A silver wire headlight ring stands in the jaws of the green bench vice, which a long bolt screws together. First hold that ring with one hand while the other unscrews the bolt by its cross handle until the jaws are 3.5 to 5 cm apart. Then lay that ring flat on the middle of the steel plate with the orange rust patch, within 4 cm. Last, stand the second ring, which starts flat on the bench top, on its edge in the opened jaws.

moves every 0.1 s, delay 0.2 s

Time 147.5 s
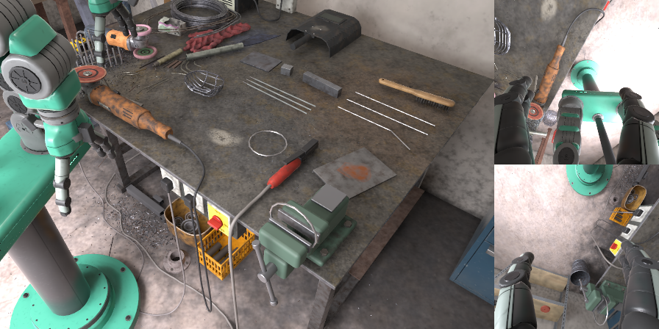C545 R424637377500600500523500597126t500425646i512574647m488574647e362560384 L418620472500600500477500403126t500575645i512426647m488426647e358552490

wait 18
R501501499 L501500499t500499500i500501500m500501500
R505504497502501499500 L506503494499501498500t500494500i500506500m500506500
R510509493504502498500 L514506487498502496500t500488500i500512500m500512500
R517516488507503496500 L522510479497503493500t500489500i500511500m500511500
R522521484509504495500 L529514473495504491500t500491500i500511500m500511500
R526525482511505494500 L535516468494505489500t500493500i500511500m500511500
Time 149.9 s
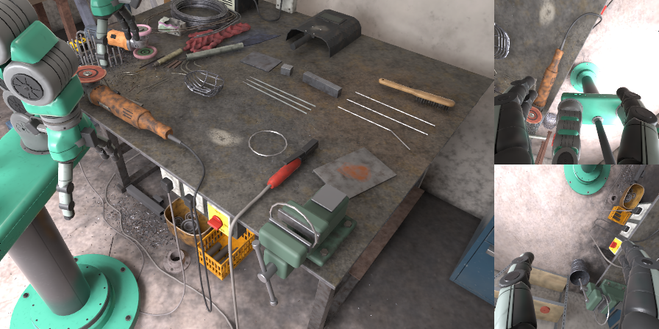C545 R426639375501600503525497597126t500425646i512574647m488574647e364561381 L421621469503600499475499403119t500568646i512433647m488433647e360552489

R530528480512506493500 L537516465494506488500t500495500i500511500m500511500
R531530479513506493500 L538517464494506488500t500494500i500511500m500511500
R530530479513505493500 L537518465493506488500t500493500i500511497m500511497
R531529479512506492500 L537518465493505487500t500492499i500511492m500511492
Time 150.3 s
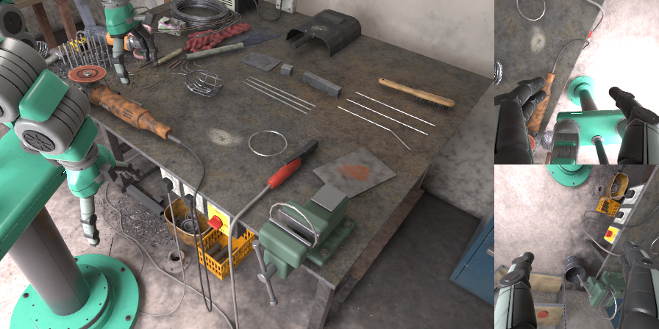C545 R438649368509598518531480593126t500425646i512574647m488574647e370568366 L436627456516598491468497405094t500558646i512447647m488447647e365555484

R531530479512506492500 L538517465493505487500t500492500i500512487m500512487
R531530479512506492500 L538516464493506487500t500492497i500512487m500512487
R531529479512506492500 L538517464493506487500t500491494i500511492m500511492
R531530480513506492500 L538518465493506487500t500491490i500510496m500510496
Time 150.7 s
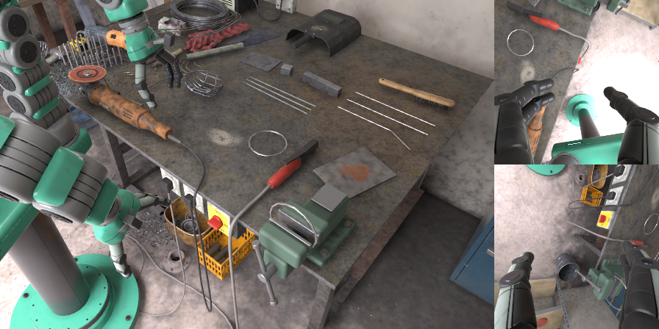C545 R451662360520591535535460585126t500425646i512574647m488574647e378581349 L452635441530593482460495408070t500549646i512463639m488463639e374560479

R532530481513506492500 L538518465493505487500t500489487i500506499m500506499
R533530483512506493500 L538517465493505487500t500489490i500506500m500506500
R534530484511506493500 L538518465493506487500t500491494i500505500m500505500
R535530486512506493500 L538518465493506487500t500494498
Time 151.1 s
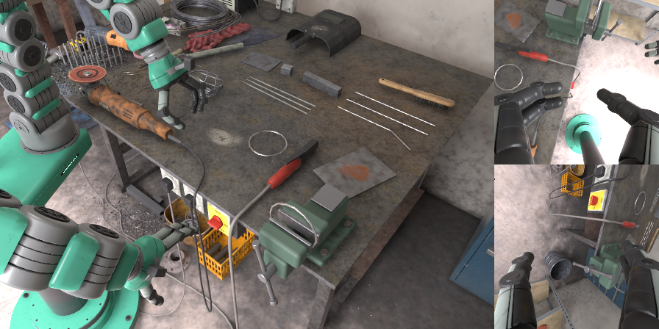C545 R465674352532581550537441572126t500425646i512574647m488574647e385598335 L469642426543585471452495413044t500536635i512475631m488475631e384566474

R536530487512507493500 L538517465493505486500t500495500
R536530490511507493500 L538518465493505487500t500495500
R537528492511506493500e526543494 L537518465493506487500i500501499m500501499
R534525493510505493500e525539494 L536516468493505488500t500495498i500503498m500503498
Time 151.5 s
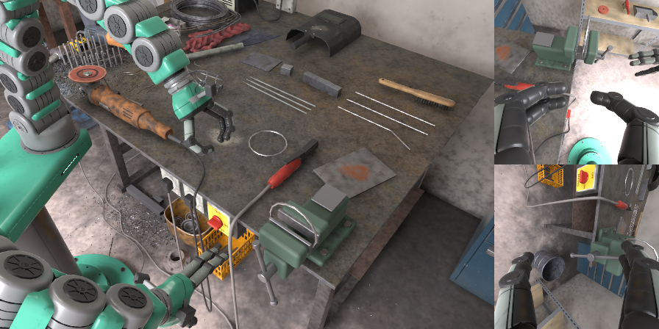C545 R480686346543567560536426557126t500425646i512574647m488574647e396618329 L486649411554574460444496417030t500526629i512480631m488480631e397575468

R528522495509505495500 L532515471494504489500t500499500i500501500m500501500
R521515497506504496500 L524510479495503491500t500498500i500502500m500502500
R514509497504502497500 L515509486497502494500i500499501m500499501
R507506499502501498500 L508505493
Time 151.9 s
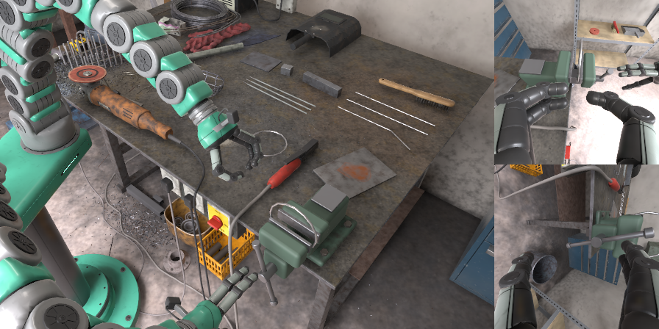C545 R495696343553554566534416542126t500425646i512574647m488574647e407636328 L501656397562561450437499422023t500522629i512481630m488481630e412586464

L503502498499501498500
hold
hold
hold
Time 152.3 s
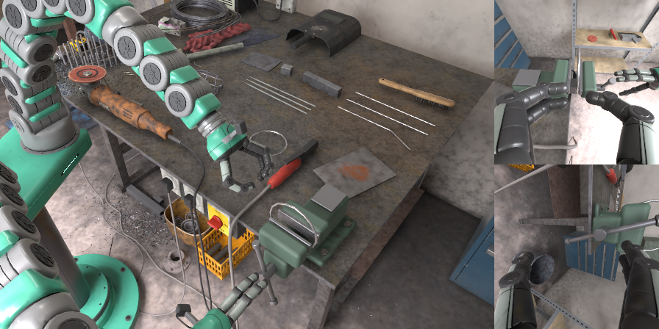C545 R499699342555550567532413538126t500425646i512574647m488574647e410642328 L506658393564556447436501423023t500521629i512481630m488481630e416590464

R505500504 L504503496t500497500i500503500m500503500
R510501508 L509507491t500498500i500501500m500501500
R512501511 L513511488t500494498i500505498m500505498
R513501512500501500500 L515512487t500500501i500501500m500501500
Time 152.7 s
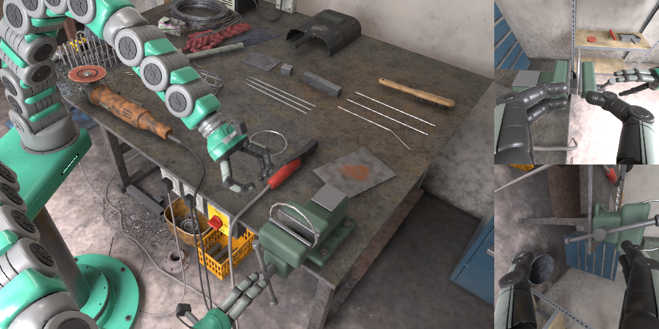C545 R499699343556550566532413538126t500425646i512574647m488574647e410641328 L506659393564556447435501424022t500520629i512481631m488481631e417591463

R514501513 L515512488500500500500t500497499i500504499m500504499
R513501513 L513511489t500500501i500500501m500500501
R511501511 L509509492t500498499i500502500m500502500
R509501508 L507507494t500501501i500499501m500499501
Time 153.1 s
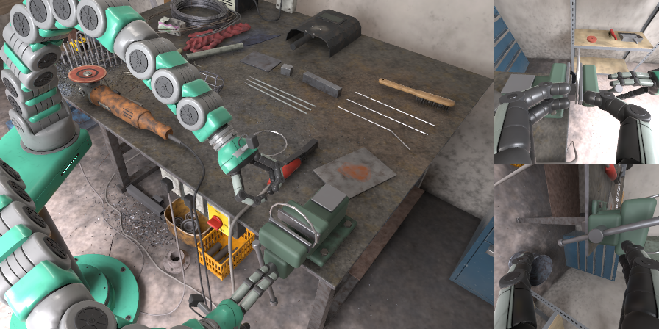C545 R505699348556550566532413538126t500425646i512574647m488574647e414642332 L512663387563556447435501424016t500517629i512484630m488484630e422597458

R505501504 L504504496
Lt500501501
hold
hold
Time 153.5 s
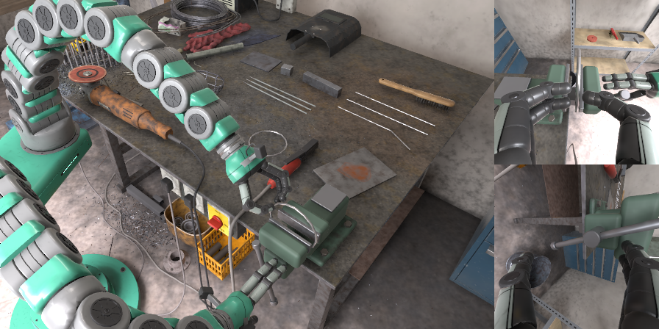C545 R509699351556550566532413538126t500425646i512574647m488574647e417643334 L516666385563556447435501424015t500516629i512485630m488485630e425600455

Lt500497500i500503500m500503500
Lt500495500i500505500m500505500
Lt500495500i500505500m500505500
Lt500496500i500505500m500505500
Lt500497500i500505500m500505500
